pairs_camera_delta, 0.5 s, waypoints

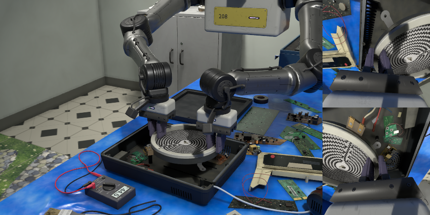R -10 72 1059, 2 93 38, -86 -18 49, 15. L 148 102 970, 3 93 38, -86 -17 49, 15. Camera 566, -3 -93 -38

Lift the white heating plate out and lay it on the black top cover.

R: position x=-2 y=-67 z=-27 rotation rx=+0.0 ry=+0.7 rz=-0.1 grip=-15 | L: position x=-2 y=-66 z=-28 rotation rx=+0.0 ry=+0.0 rz=-0.1 grip=-15
